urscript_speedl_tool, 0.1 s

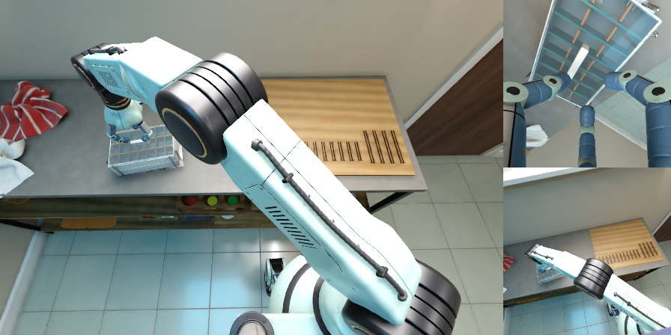R -353 577 389, -19 98 2, 18 6 -98, 41, tips 0 -29 147, 25 15 147, -24 14 146. Base. Camera 739, 0 90 43, 100 0 0

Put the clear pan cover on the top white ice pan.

speedl(in_tool([0.062, 0.087, -0.145, 0.00, 0.00, 0.00]), a=5)
rq_move(182)
set_thumb([0.000, 0.000, 0.000])
set_index([0.000, 0.000, 0.000])
set_middle([0.000, 0.000, 0.000])
set_base([0.000, 0.000, 0.00])
